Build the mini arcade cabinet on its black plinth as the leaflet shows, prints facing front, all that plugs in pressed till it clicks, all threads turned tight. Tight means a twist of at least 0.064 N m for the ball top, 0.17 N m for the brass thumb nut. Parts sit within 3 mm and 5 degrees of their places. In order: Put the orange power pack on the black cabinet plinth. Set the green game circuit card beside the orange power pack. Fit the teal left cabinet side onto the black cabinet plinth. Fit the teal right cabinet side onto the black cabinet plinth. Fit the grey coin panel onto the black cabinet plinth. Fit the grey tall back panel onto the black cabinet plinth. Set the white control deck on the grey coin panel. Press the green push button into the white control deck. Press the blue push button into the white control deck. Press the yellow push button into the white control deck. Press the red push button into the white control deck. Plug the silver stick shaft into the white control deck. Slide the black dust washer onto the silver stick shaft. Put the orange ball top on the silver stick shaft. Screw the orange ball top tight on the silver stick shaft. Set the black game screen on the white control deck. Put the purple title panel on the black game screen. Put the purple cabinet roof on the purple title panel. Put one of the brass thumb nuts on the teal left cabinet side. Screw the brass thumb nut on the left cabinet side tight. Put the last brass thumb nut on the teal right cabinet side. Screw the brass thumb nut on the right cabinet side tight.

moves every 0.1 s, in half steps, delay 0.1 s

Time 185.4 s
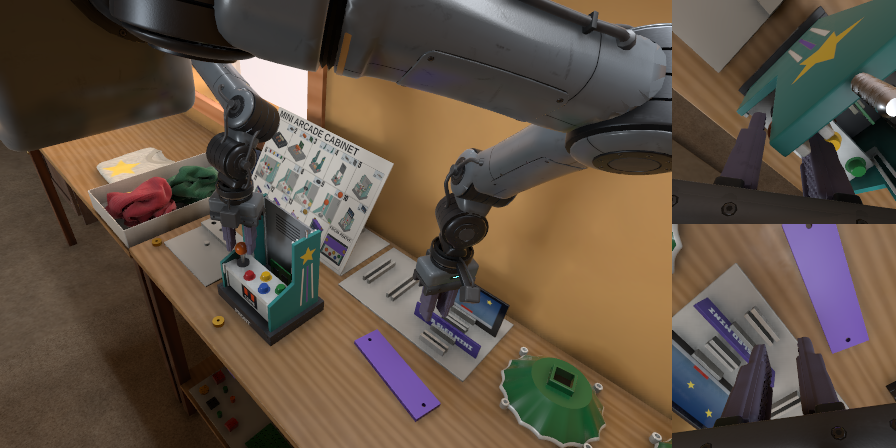C538 R554657380500600500405500469025e561535327 L459654417500600500600500493033e425562479

L502498499500390500500e505494503
L500500500500390500500e500500500
L500500500500390500500e500500500
L499500498500390500500e501500502
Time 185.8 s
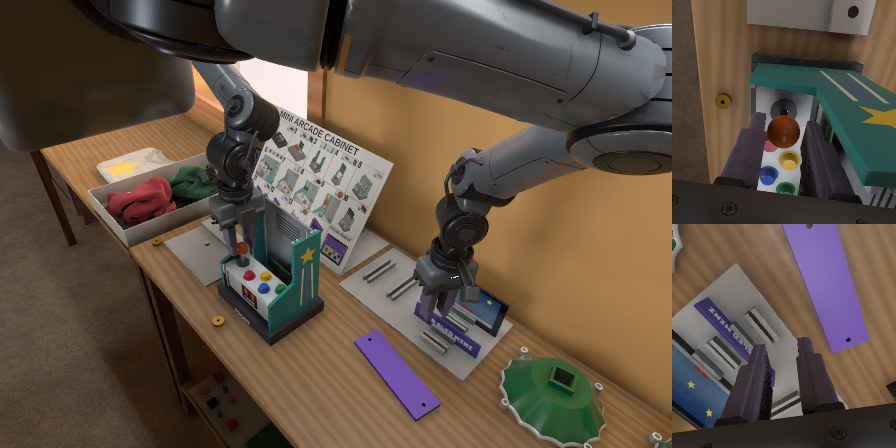C538 R554657380500600500405500469025e561535327 L458654417500600500578500562033e426562479

L500500500500390500500e503498501
L499500498500398500500
L500500500500436500500
hold
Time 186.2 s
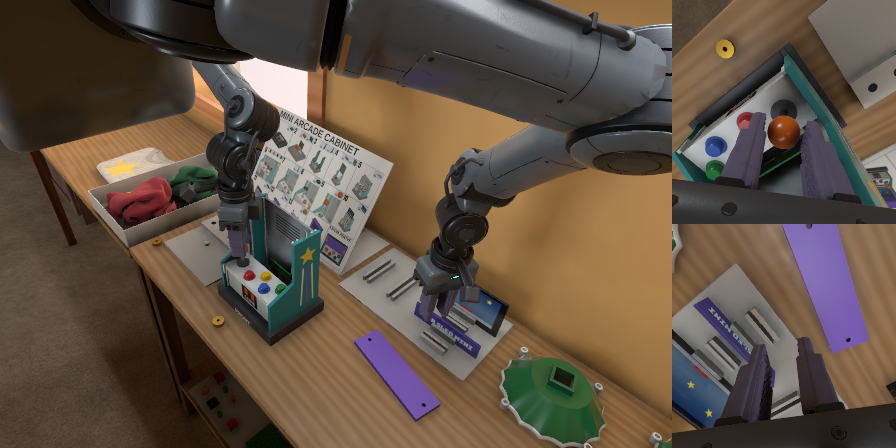C538 R554657380500600500405500469025e561535327 L458654417500600501497499600033e425563479

hold
L500500500499500498500
hold
hold
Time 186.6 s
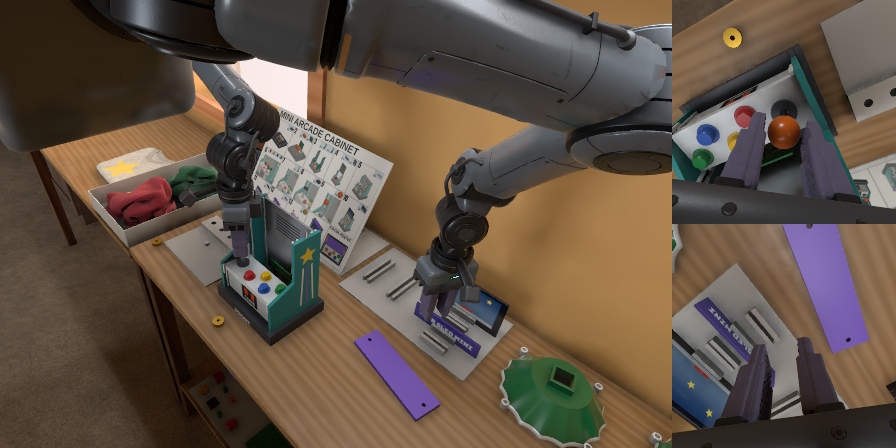C538 R554657380500600500405500469025e561535327 L458654417500600500487500599033e424563479

L500500500500506500496
L500500500501520502500e511490503
L500500500501556502496
L502500499500592500500
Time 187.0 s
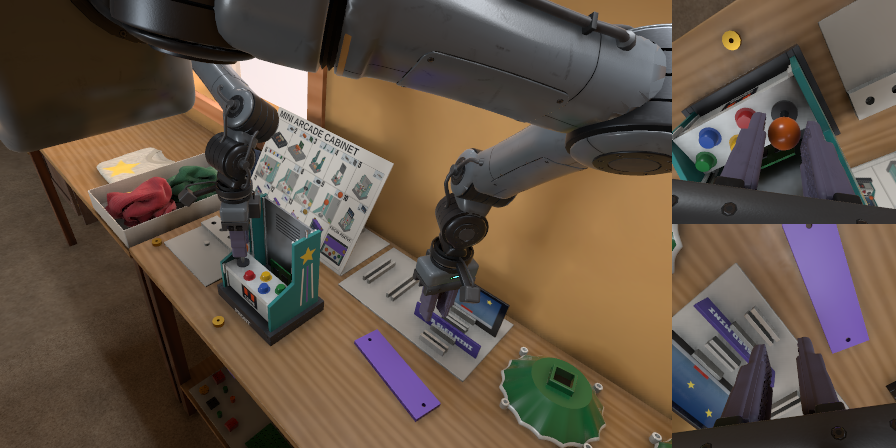C538 R554657380500600500405500469025e561535327 L458654417501600500491500600033e425563479

L500500500500608500496e525472505
L501500502500610500500
L502500499500610500500e528470504
L500500500500610500496
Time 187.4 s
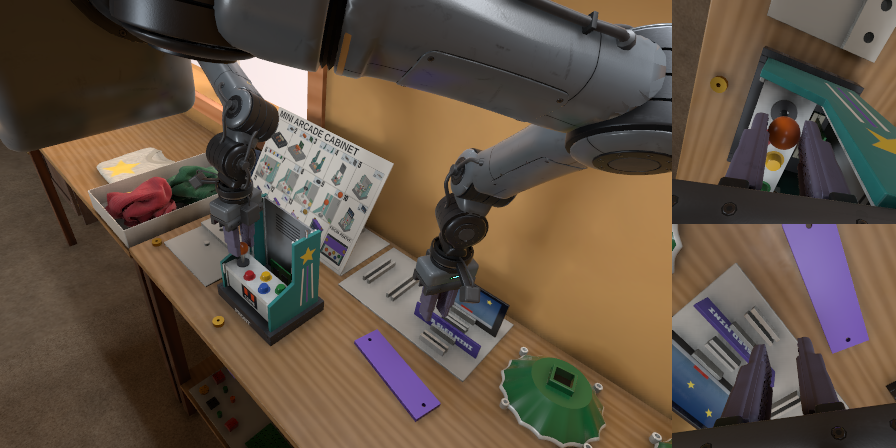C538 R554657380500600500405500469025e561535327 L458654417500600500566500575027e430557480

L500500500500610500500
L500500500500610500496e532466496
L500500500502610499500
L500500500502610499505
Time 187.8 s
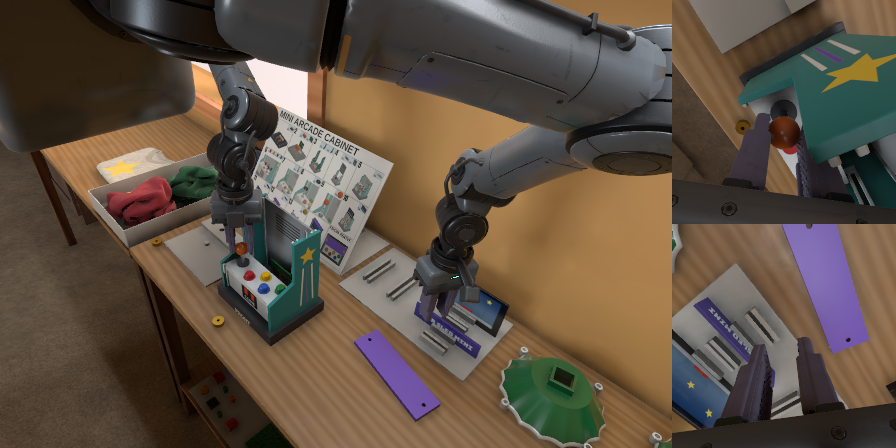C538 R554657380500600500405500469025e561535327 L458654417501600500600499500026e437550480

L499500498500610500500
L500500500500610500500e517484493
L500500500502610499500e501502497
L500500500502610499500e503500497
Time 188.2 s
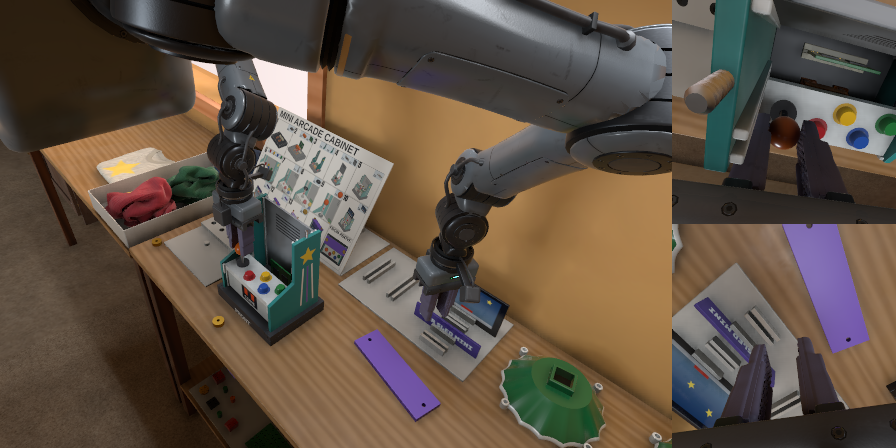C538 R554657380500600500405500469025e561535327 L459654417501600500566499425026e442545479

L500500500500610500500e500500500
L500500500500610500500e500498500
L500500500500610500500e501500497
L500500500500610500500e501500497
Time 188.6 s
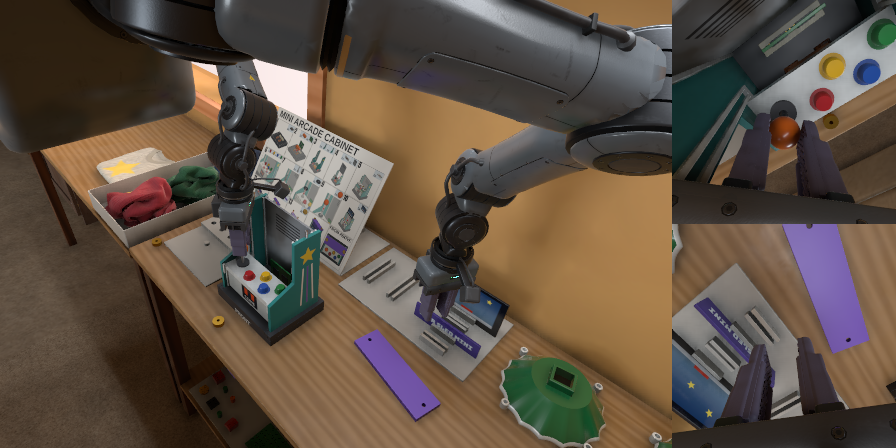C538 R554657380500600500405500469025e561535327 L458654417501600500487500401026e442545479

L500500500500610500500e505496496
L500500500502610499500e499504498
L500500500502610499500e496506501
L500500500500610500500e500500500
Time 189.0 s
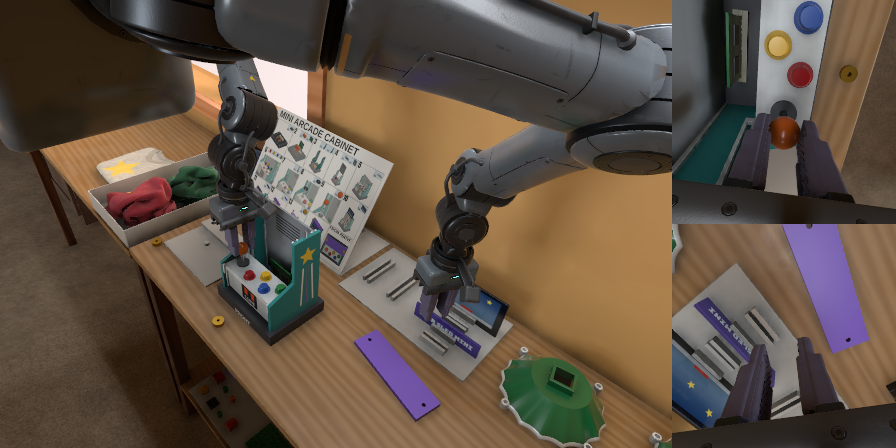C538 R554657380500600500405500469025e561535327 L459654417500600500417500444026e443545478

L500500500500610500500e498500501
L500500500500602500500e502496499
L500500500500562500500
L500500500500522500500
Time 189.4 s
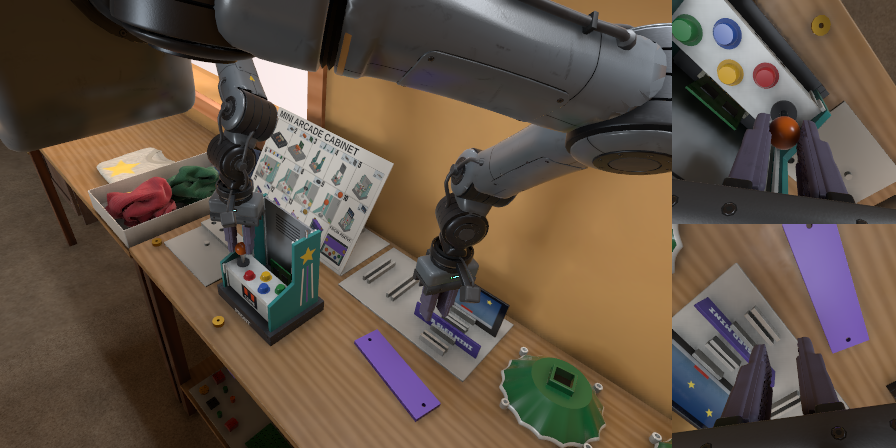C538 R554657380500600500405500469025e561535327 L458654417500600500403500523026e443544478

hold
hold
L500500500500492500510
L500500500500480500507
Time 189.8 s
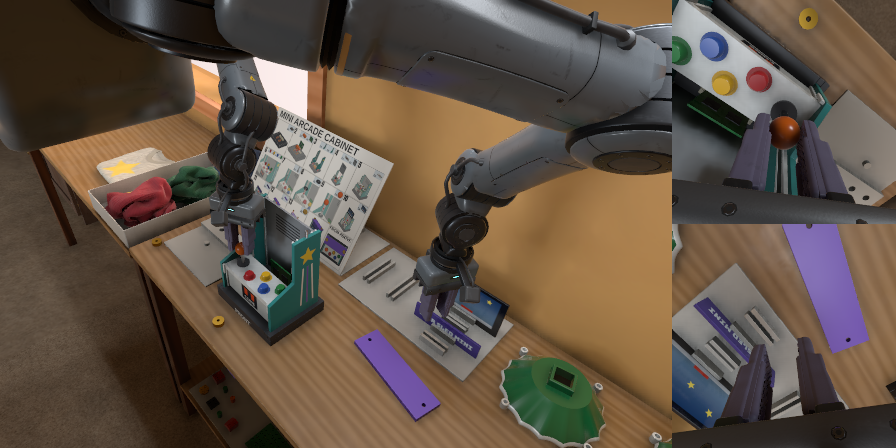C538 R554657380500600500405500469025e561535327 L458654417500600500405500533026e444544478

L500500500499444498500
L500500500499408498500
L500500500498392501500
L500500500500390500500
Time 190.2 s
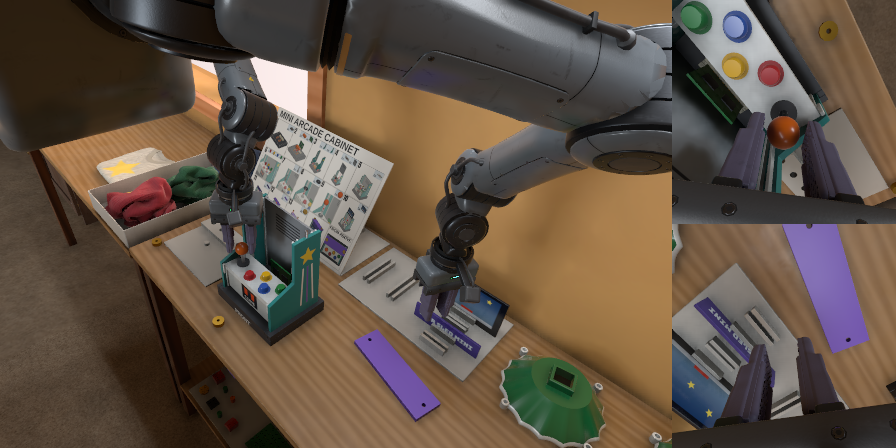C538 R554657380500600500405500469025e561535327 L458654417501600500400501491033e440548479

L500500500500390500500
L500500500500390500500
L500500500500388500500
L500500500500388500500
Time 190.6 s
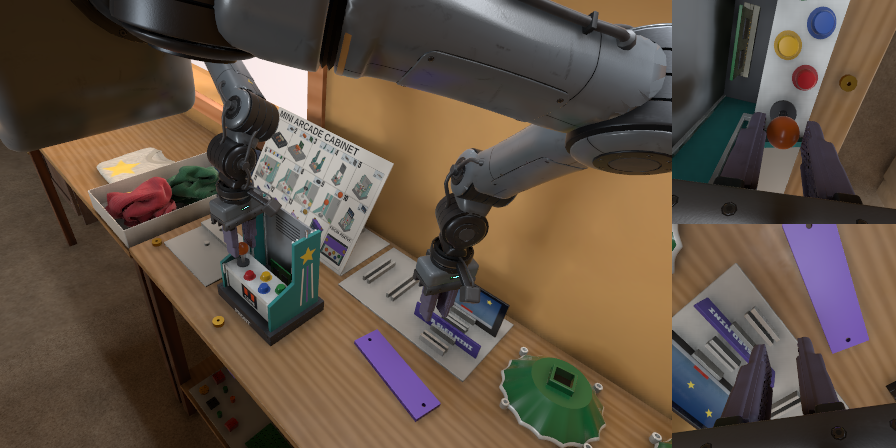C538 R554657380500600500405500469025e561535327 L458654417500600500441500419033e433555480

L500500500500390500500
L500500500500390500500
L500500500500390500500e487514500
L501500502500390500500e498502501
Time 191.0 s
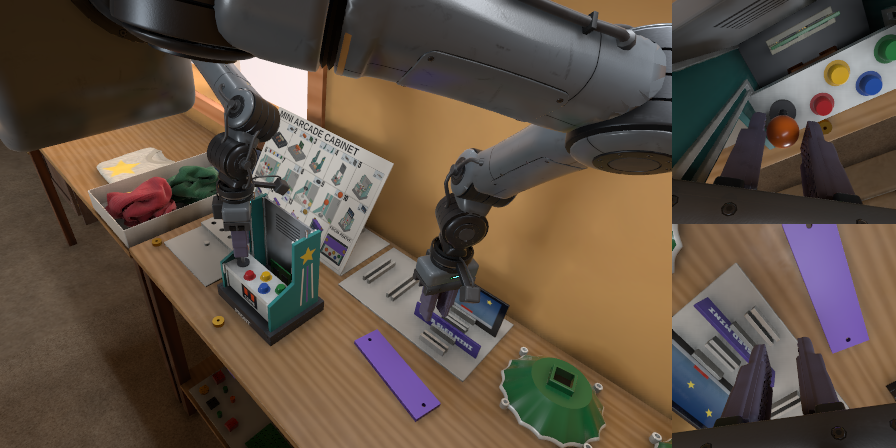C538 R554657380500600500405500469025e561535327 L459654417500600500512500401033e426562479

L502500499499390498500e500498500
L500500500500390500500e500498500
L498500501500390500500e500500500
L500500500500388500500e500502500
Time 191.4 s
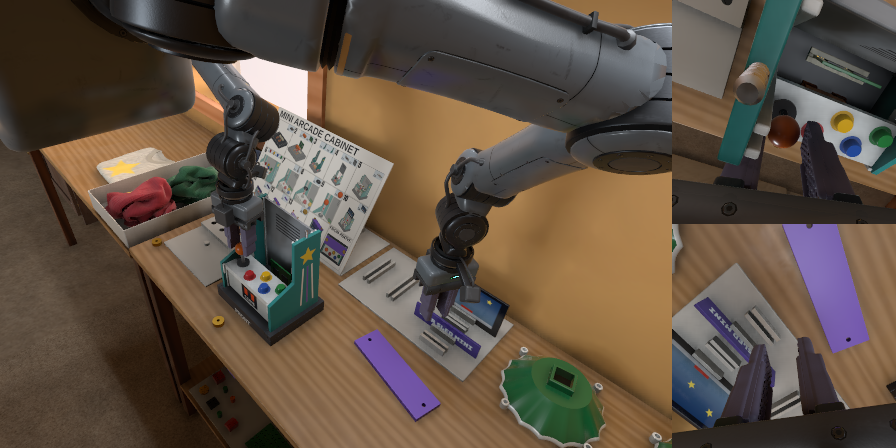C538 R554657380500600500405500469025e561535327 L459654417501600500588500453033e426562479

L499500498500388500500e502502499
L499500498500390500500e501500502
L500500500498390501500e500498500
L500500500498388501500e500500500
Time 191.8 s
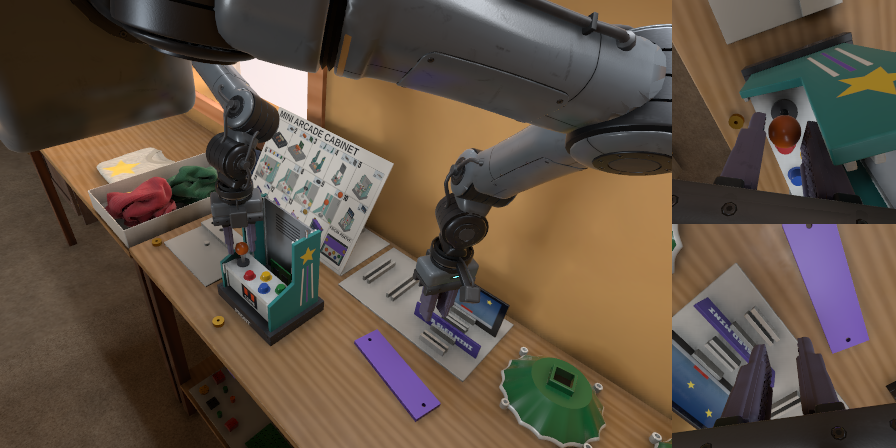C538 R554657380500600500405500469025e561535327 L458654417501600500593499536033e426562479

L500500500500390500500e500500500
L500500500500390500500e500500500
L500500500500388500500e505494503
L500500500500396500500e503498501
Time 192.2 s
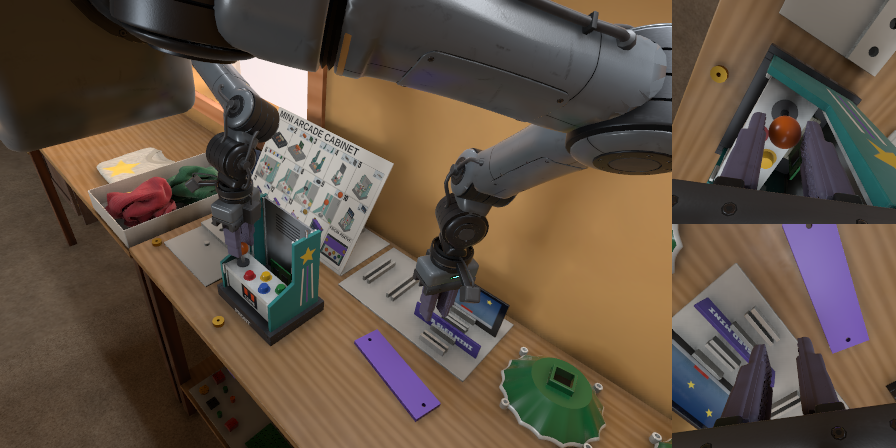C538 R554657380500600500405500469025e561535327 L458654417501600500534500594033e426562479

L500498500500438500500
L500500500500480500500
hold
hold
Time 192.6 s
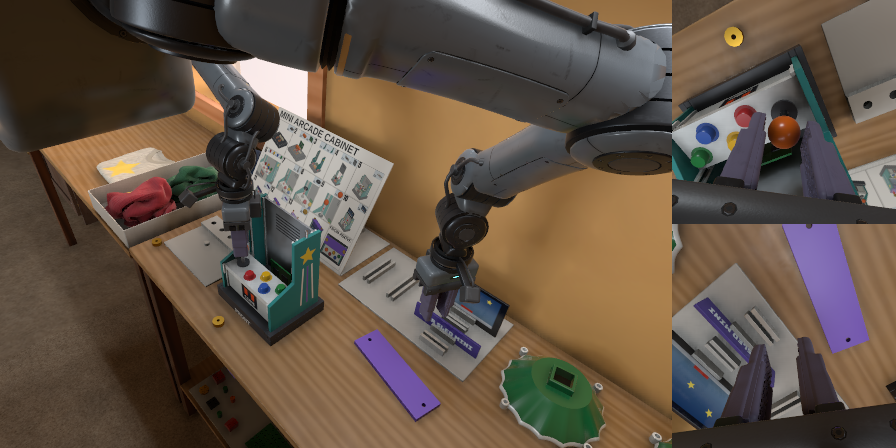C538 R554657380500600500405500469025e561535327 L458654417500600500485500599033e426562479

L500500500500508500496
L500500500500520500500
L500500500500556500496
L500500500500592500496e523474506
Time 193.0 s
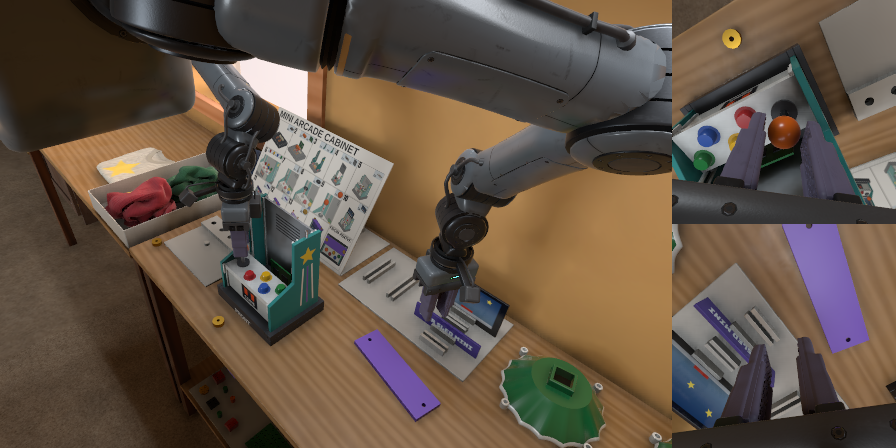C538 R554657380500600500405500469025e561535327 L458654417501600500492500600029e426562479

L500500500500608500500
L500500500500610500496
L500500500500612500500e528470502
L500500500500612500496
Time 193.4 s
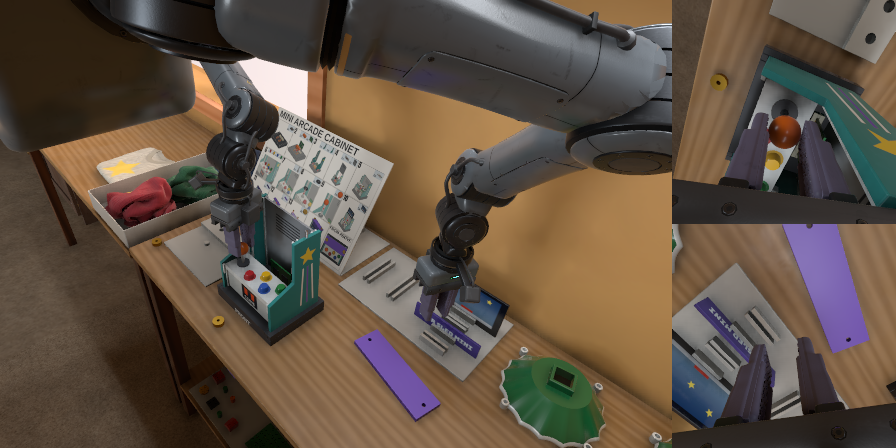C538 R554657380500600500405500469025e561535327 L458654417501600500564500577027e431556480

L500500500502610499500e533466498
L500500500502610499496
L500500500500612500500
L500500500500612500505
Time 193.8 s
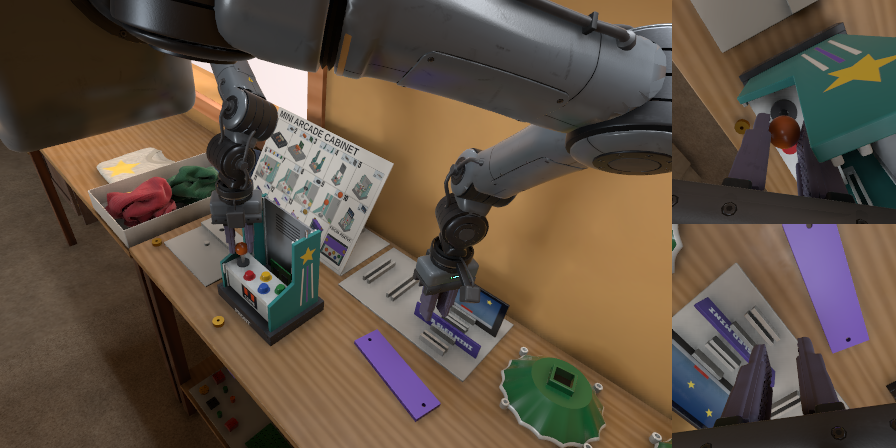C538 R554657380500600500405500469025e561535327 L458654417501600500600499502026e438549480

L500500500502610499500e517484495
L500500500502610499500e510492497
L500500500500612500500e504496499
L500500500500612500500e500500500
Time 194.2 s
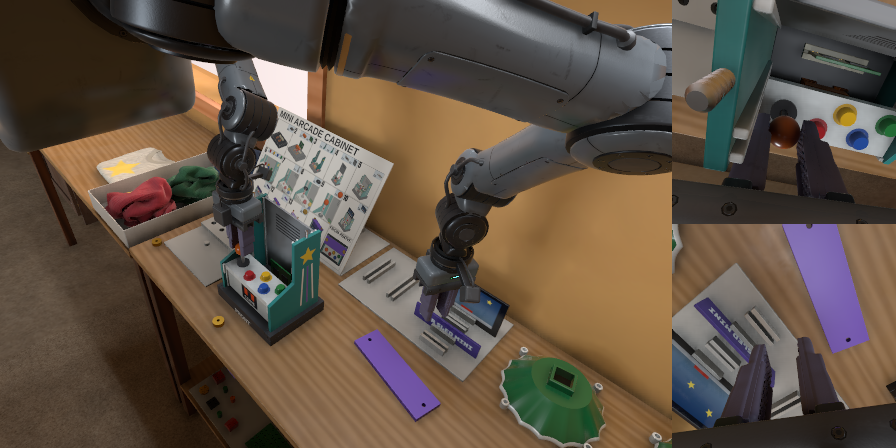C538 R554657380500600500405500469025e561535327 L459654417501600500574500433026e442545478

L500500500500610500500e501500497
L502500499500610500500e498502501
L502500499500610500500e498502501
L499500498500612500500e502498499
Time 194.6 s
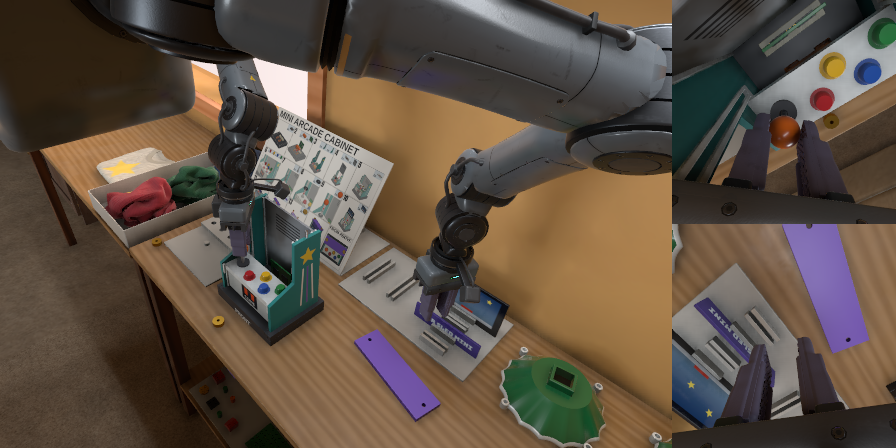C538 R554657380500600500405500469025e561535327 L459654417500600500487500401026e443545478

L500500500500612500500e500500500
L500500500500612500500e500500500
L500500500500610500500e499500503
L500500500500610500500e498502501
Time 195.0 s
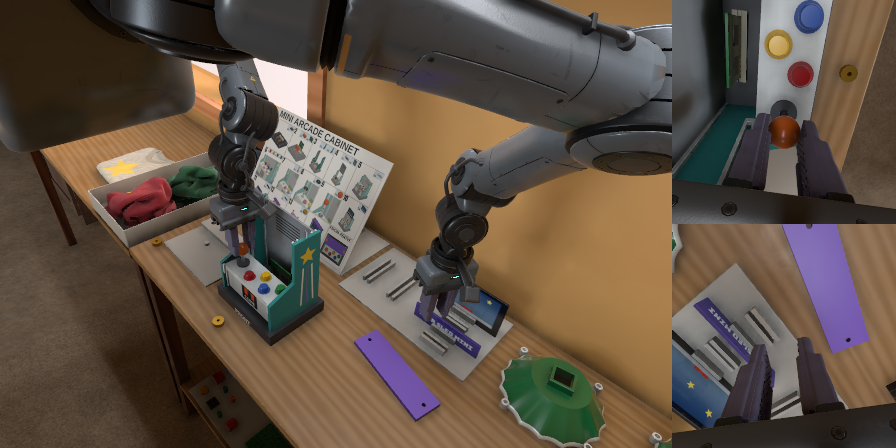C538 R554657380500600500405500469025e561535327 L459654417500600500416500445026e443545478

L500500500500612500500e502498499
L500500500500604500500
L500500500500562500500
L500500500500520500500
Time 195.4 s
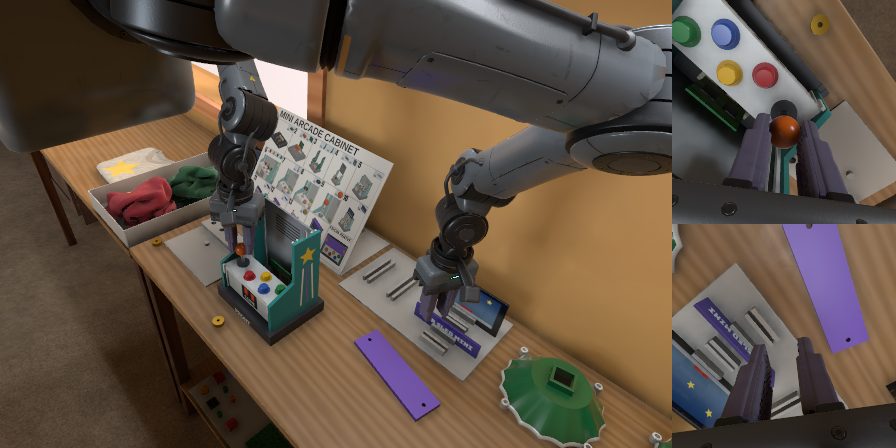C538 R554657380500600500405500469025e561535327 L459654417500600500403500525026e444543478

L499500498500504500500
hold
L500500500500498500510
L500500500500492500507
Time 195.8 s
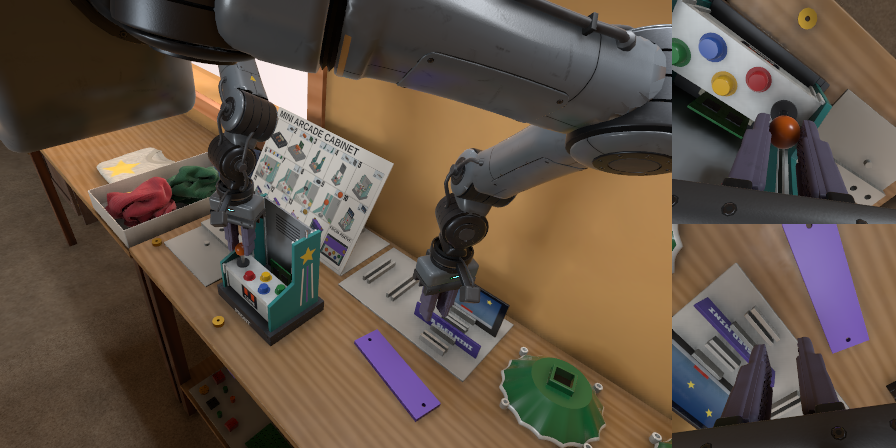C538 R554657380500600500405500469025e561535327 L458654417500600500406500534026e445543477

L500500500500480500500
L500500500499444498500
L500500500499408498500
L500500500498394501500
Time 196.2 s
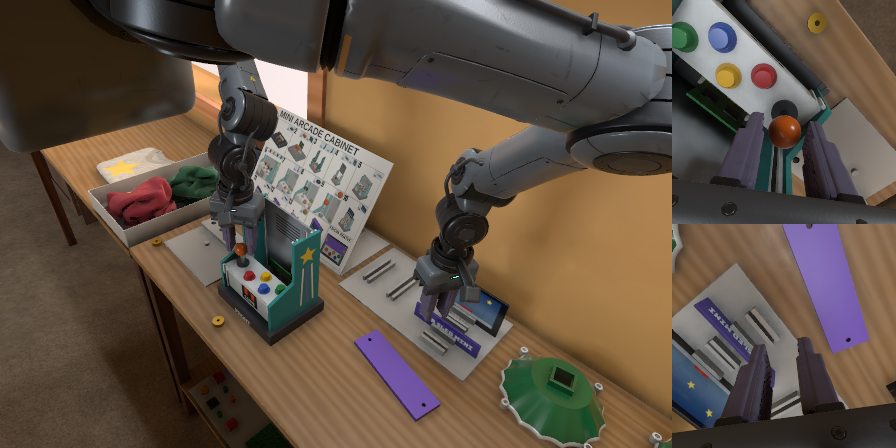C538 R554657380500600500405500469025e561535327 L459654417500600500402500521036e443545478

L502500499498390501500
L500500500500390500500
L500500500500390500500
L500500500500388500500
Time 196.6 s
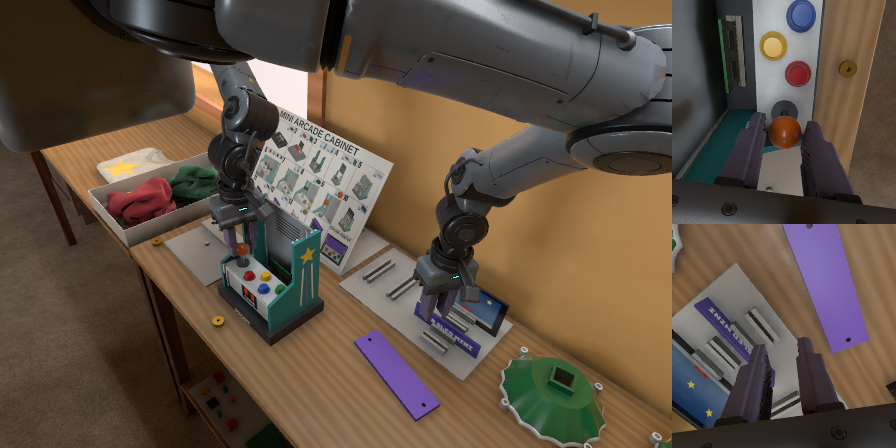C538 R554657380500600500405500469025e561535327 L459654417500600500424500435033e436552480

L500500500500390500500
L500500500500390500500e477524499
L501500502500390500500
L501500502500390500500
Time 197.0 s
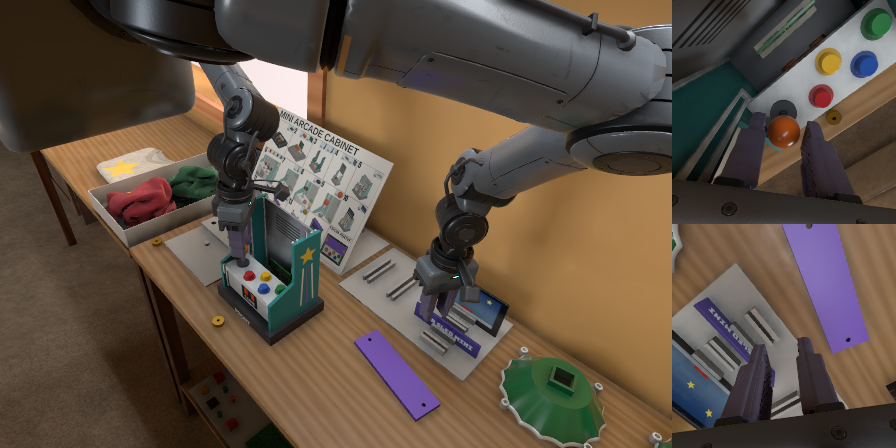C538 R554657380500600500405500469025e561535327 L459654417500600500500500400033e429558480

L498500501500390500500e487514498
L500500500500390500500e497504499
L502500499500388500500e502498499
L500500500500388500500e499500498
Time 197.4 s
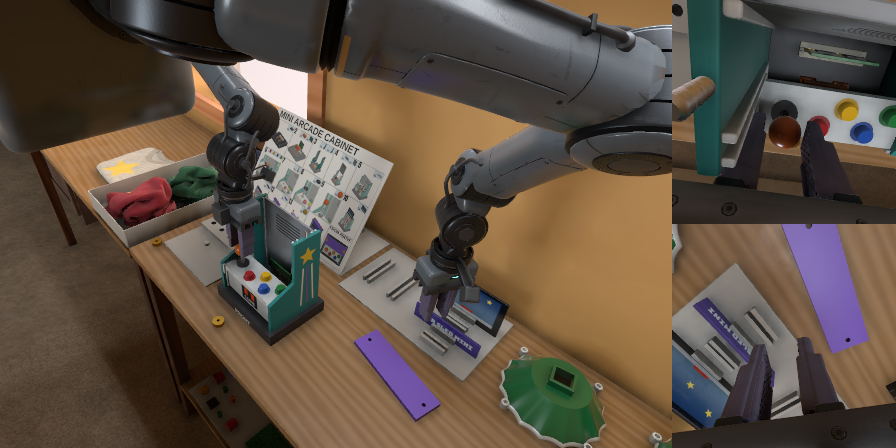C538 R554657380500600500405500469025e561535327 L458654417500600500568499426033e426562480

L500500500500390500500e502500499
L498500501500390500500e500502500
L500498500500390500500e502500499
L499500498498390501500e500500500
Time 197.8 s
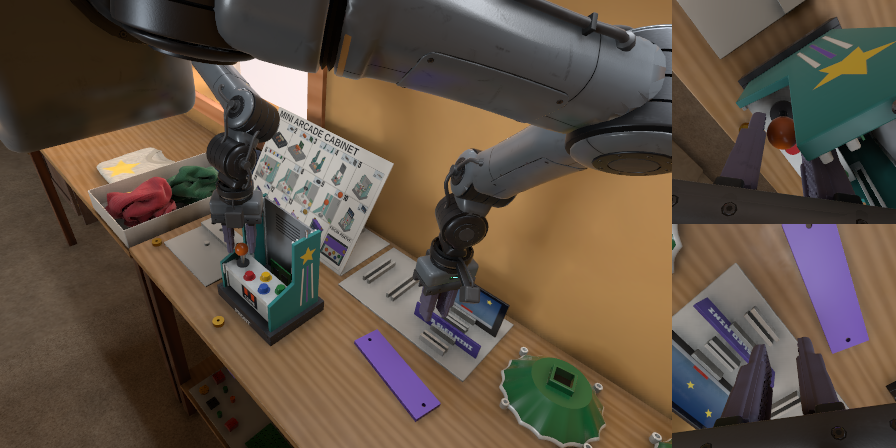C538 R554657380500600500405500469025e561535327 L459654417501600500599499514033e426562479

L499500498498390501500e500498500
L500500500500390500500e499502498
L500500500500390500500e506496500
L499500498500388500500e501500502
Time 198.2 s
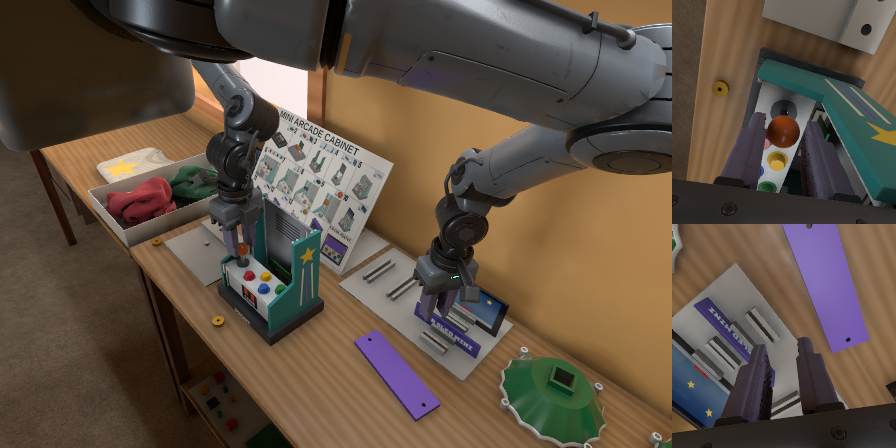C538 R554657380500600500405500469025e561535327 L458654417500600500564500577033e426562479

L500498500500398500500
L500500500500438500500
L500502500500478500500
L501500502
